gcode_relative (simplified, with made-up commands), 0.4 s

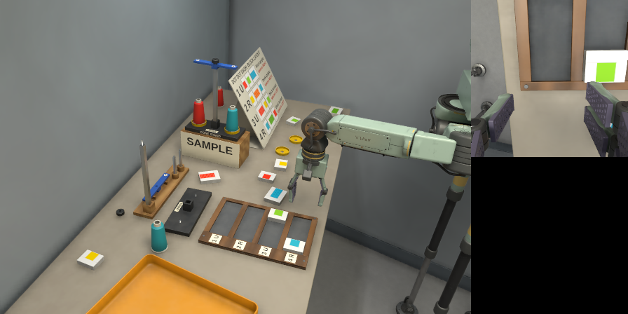R 628 266 87, 0 1 -100, 100 -7 0, 72. Base. Camera 595 1288 859, 20 -82 -54, -97 -26 3

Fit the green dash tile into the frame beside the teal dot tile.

G91 G1 X-4.6 Y-95.0 Z5.1 A-0.1 B-0.1 C-0.8 S72.4
